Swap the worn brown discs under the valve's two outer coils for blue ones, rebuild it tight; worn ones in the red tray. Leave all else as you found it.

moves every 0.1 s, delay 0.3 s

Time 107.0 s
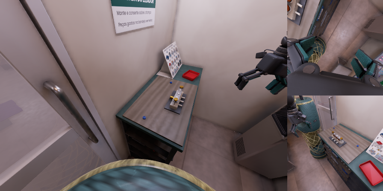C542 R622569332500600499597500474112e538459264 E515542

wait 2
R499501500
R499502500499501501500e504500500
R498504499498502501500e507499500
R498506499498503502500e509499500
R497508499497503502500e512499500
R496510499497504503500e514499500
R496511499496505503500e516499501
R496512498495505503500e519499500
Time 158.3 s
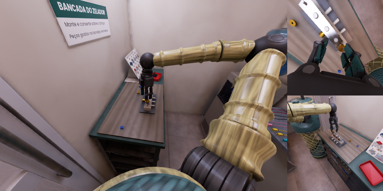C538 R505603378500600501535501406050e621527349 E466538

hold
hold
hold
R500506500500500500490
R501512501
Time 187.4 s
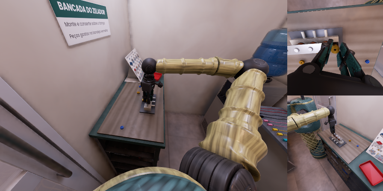C539 R507609373500600500455500410024e626551355 E466538

hold
hold
hold
hold
R500500500500512500500
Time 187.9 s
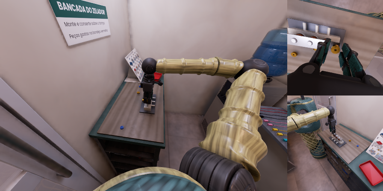C539 R507609373500600500474500404037e626551355 E466538

R500500499500525500500
R499500499500538500500
R499500499500547500500
R499499500500551500500e500499500
R500499500500553500500
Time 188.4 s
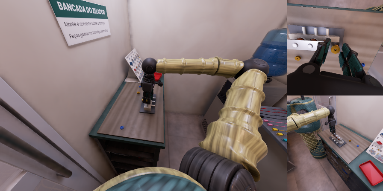C539 R507608373500600500457500410037e626550355 E466538

R500500500499554500500
R500500499499553500500
R500500499500553500500
R499499500500553500500e499498500
R499499500500553500500
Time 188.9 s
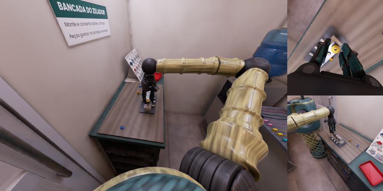C539 R507609373500600500402500481037e626549354 E466538

R499500500499553500500
R500500499499548500500
R500499499500538499500
R500499499500524499500
R499500500500510500500
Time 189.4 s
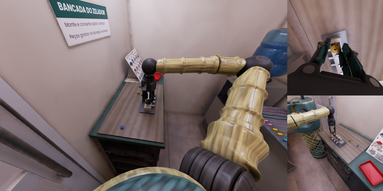C539 R507609373500600500430500571037e626547354 E466538

hold
R500500500500500500500
R500499499500500500475
R499499499
hold
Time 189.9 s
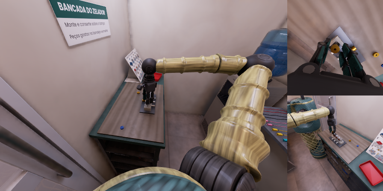C539 R507609373500600500462500592037e626545353 E466538

hold
hold
hold
R500500500500489500500
R500499500500475500500e501505501
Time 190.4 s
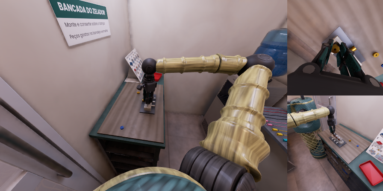C539 R507609373500600500462500592022e626545353 E466538

R500499500501462500500
R500499500501453500500
R500499500501448500500
R500498500501447500500e501507502
R500498500501447500500
